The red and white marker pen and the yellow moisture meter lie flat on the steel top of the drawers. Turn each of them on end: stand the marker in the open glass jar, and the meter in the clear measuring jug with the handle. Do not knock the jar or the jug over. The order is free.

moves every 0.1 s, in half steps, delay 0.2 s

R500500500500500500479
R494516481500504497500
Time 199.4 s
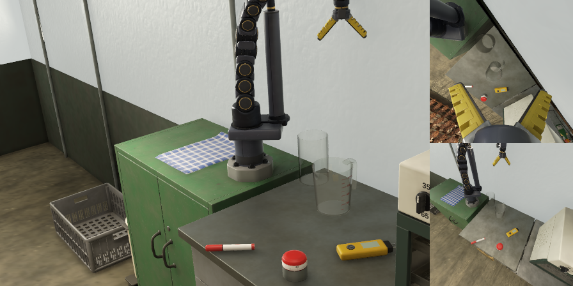C521 R584591676499600500598501482088e539544690

R487544451500512493500
R479562430500520490500
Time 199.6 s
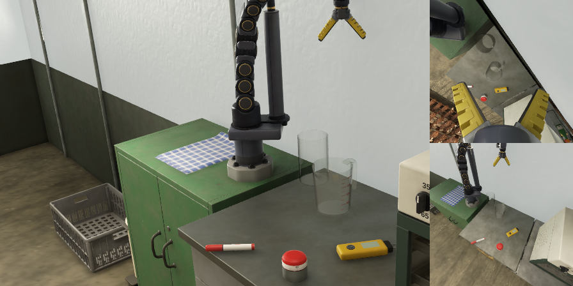C521 R584591676500600500598500481076e539544690

R478568422501522488500
R476570421502524487500
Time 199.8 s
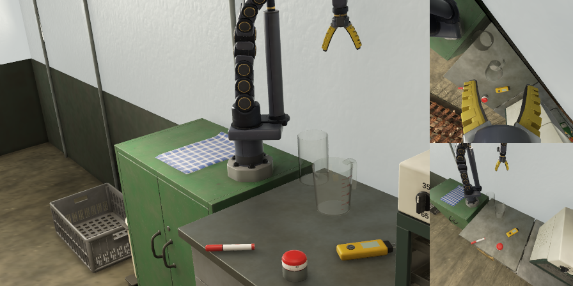C521 R583597669503600500597497476068e537545686

R476570421502526484500
R477570423502526484500e460544443
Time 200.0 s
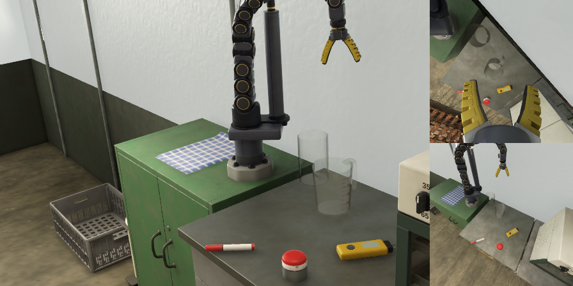C521 R580605661507600501594493467068e533548680

R478566422505526484500
R478566425505526484500
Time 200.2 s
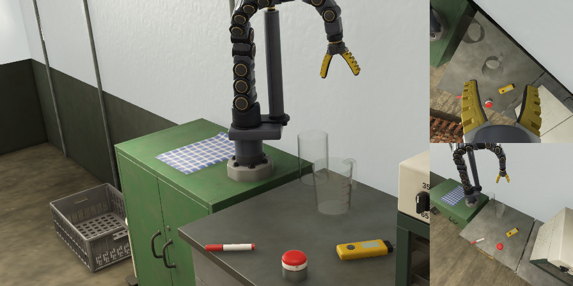C521 R577612652513599500590488458068e529552674

R478566425505528484500
R477566426506528485500
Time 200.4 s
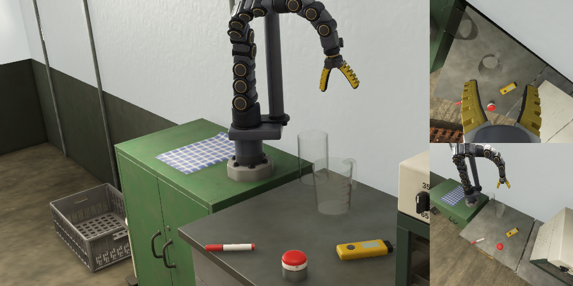C521 R575620644520598501585484449068e525558668

R477568426507528483500
R477566426509528482500
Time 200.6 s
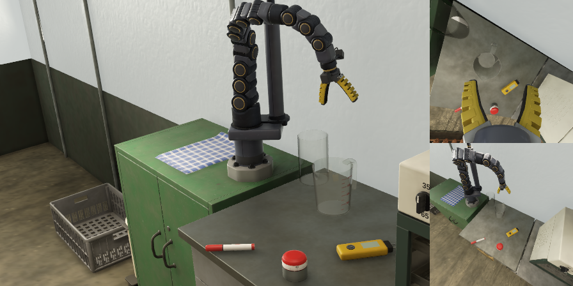C521 R573627636526597501578480440068e522563662

R477564426510528483500
R479566427510528483500e489552455
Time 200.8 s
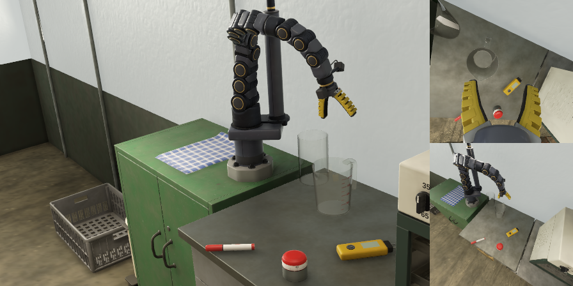C521 R571634628532595501569477432068e519569657

R482566430510526483500e499546454
R479566427512526484500e503548452
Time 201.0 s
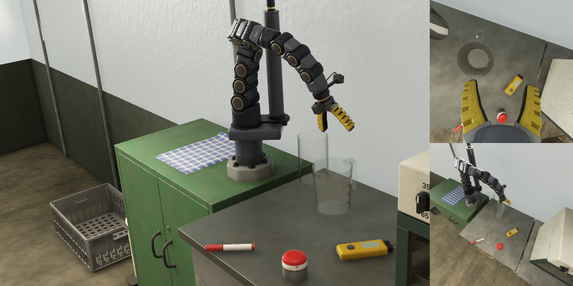C521 R568641620538592501560476424068e517575652

R480564426512526484500e507554450
R480566429515524483500e512560449
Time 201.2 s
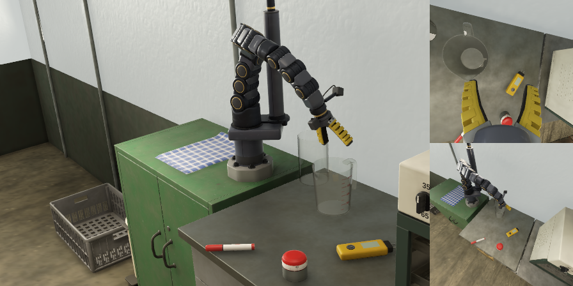C521 R566649612544590501551476417068e517580646

R478566425515524483500e518570449
R481566424512524484500e521576448
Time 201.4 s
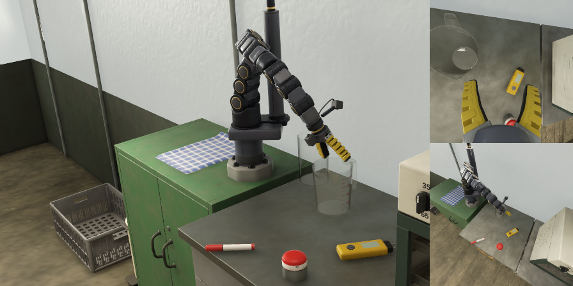C521 R564656604549587501541478411068e517586641

R483564425512522484500e520578445
R482566427513520485500e512584439
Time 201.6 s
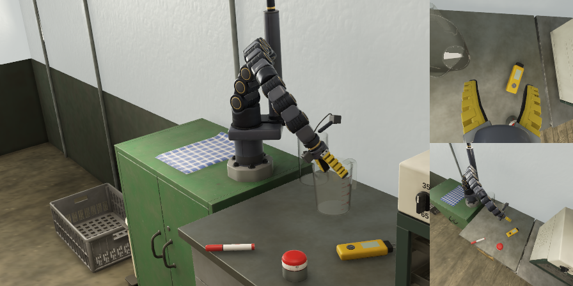C521 R561663595555584501531481407068e519594635

R482566427513518485500e502592437
R481564424512516487500e491598438
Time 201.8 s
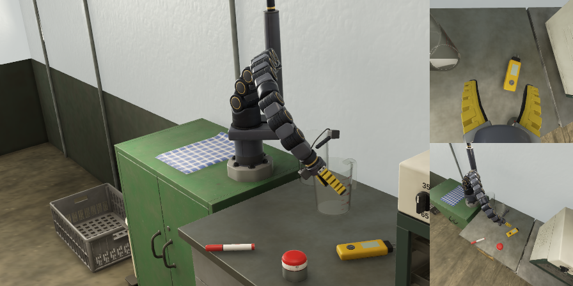C521 R559671587559581501523484404068e522602629

R483562428511514488500e478602442
R489552447510510490500e474588458
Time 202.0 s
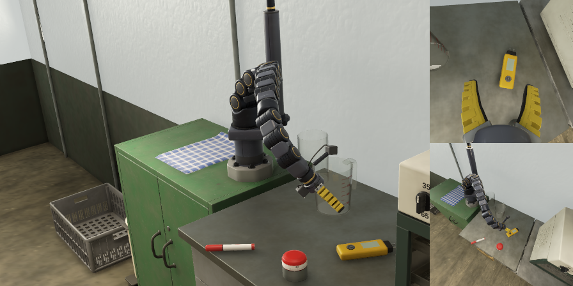C521 R556678579563578501516488402068e522612622

R495526474
hold
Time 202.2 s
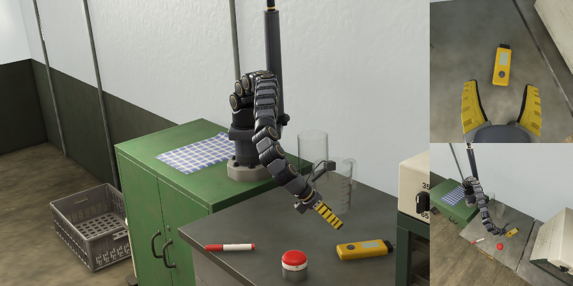C521 R554685572566575501511492401068e520624616

hold
R502498501
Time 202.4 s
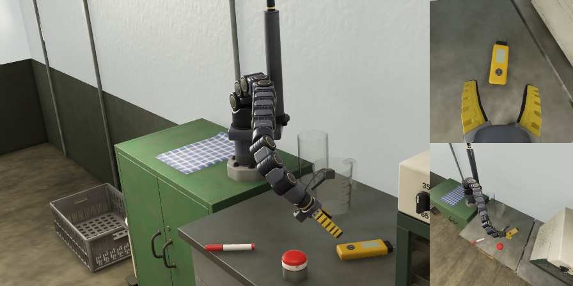C521 R554687570567574501509493401068e518630613

R507514500500502500500
R519548504500504500500
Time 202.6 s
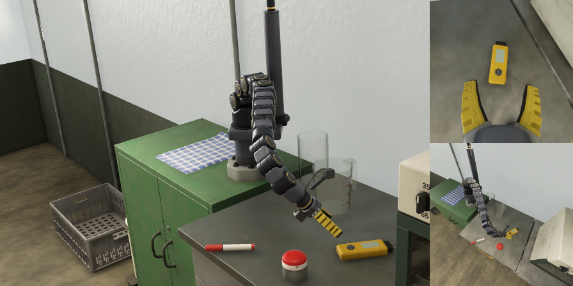C521 R554687570567574501509493401068e518630613

R528572506
R528572503
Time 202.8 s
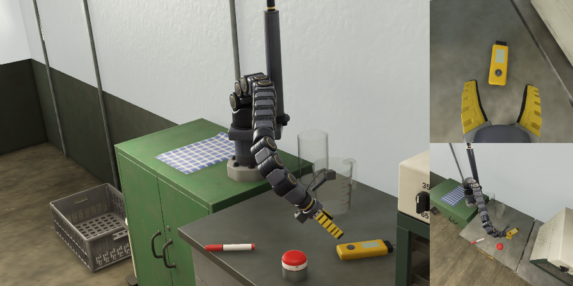C521 R555689570567574501508493401068e518631613

R523560502
R519544501e504540498
